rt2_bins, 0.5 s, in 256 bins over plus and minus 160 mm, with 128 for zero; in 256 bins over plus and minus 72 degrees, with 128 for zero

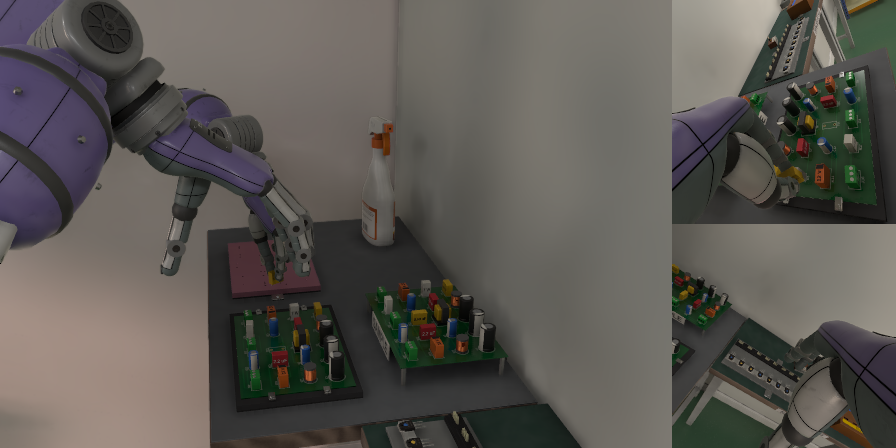R 459 -238 285, 0 0 -100, 100 0 0, 96, tips 15 -12 123, 21 106 124, 4 106 125, -13 107 122. L 515 148 87, 3 -3 -100, -55 83 -4, 0, tips 15 -35 124, 16 -55 125, 6 -44 63, -10 -42 56. Base. Camera 467 -822 546, 14 92 -37, 99 -15 -1

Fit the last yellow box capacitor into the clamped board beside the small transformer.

0 128 128 128 128 128 128 0 128 128 128 128 128 128 128 128 128 128 128 128 121 55 118 128 128 80 254 128 128 128 128 128 128 128 128 128 128 128 128 128 128 128
